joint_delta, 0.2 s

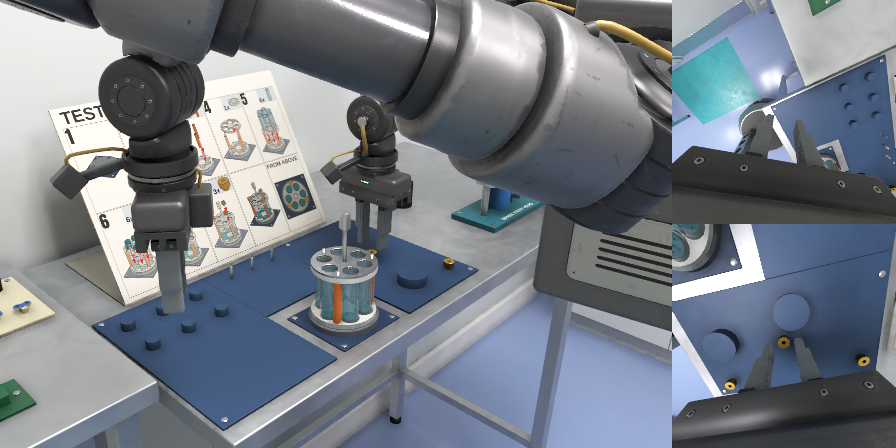R joints 103 12 -124 107 -57 4 -80, 477 -116 22, 0 0 -100, 99 -14 0, 30. L joints 123 46 -125 121 -70 14 23, 451 330 145, 0 0 -100, 67 -74 0, 29. Torso joints 776. Base. Camera -13 726 492, 51 -76 -42, -83 -56 1

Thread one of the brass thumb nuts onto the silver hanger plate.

R500500500500500500500502 B500500500
